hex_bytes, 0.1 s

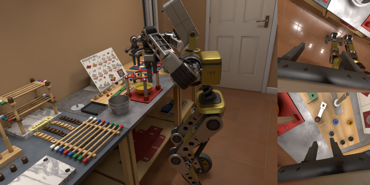R -72 547 1730, 1 100 -1, -72 1 69, 38. L 33 383 1000, 0 100 0, 27 0 96, 110. Base. Camera 709, -4 43 90, 100 10 0

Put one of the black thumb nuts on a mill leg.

7558DC8937F77FF95AA85800800800800800800000800800800
